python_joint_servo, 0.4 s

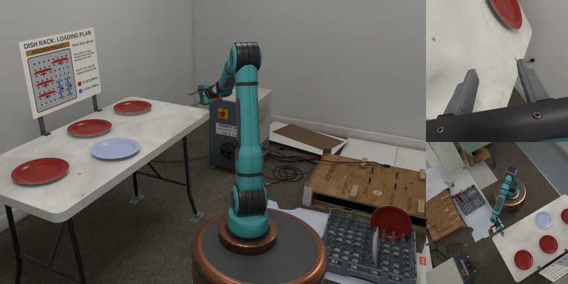R joints 46 11 113 86 49 -4, 709 -422 844, 89 16 -42, 45 -29 85, 52. Base. Camera -659 1268 1574, 53 -74 -42, -81 -59 0
arm.servo_j([0.795, 0.198, 1.976, 1.504, 0.852, -0.071])
arm.gripper.move(0.052)
base.move(0.000, 0.000, 0.000)

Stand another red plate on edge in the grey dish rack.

arm.servo_j([0.662, 0.330, 1.815, 1.565, 0.857, -0.309])
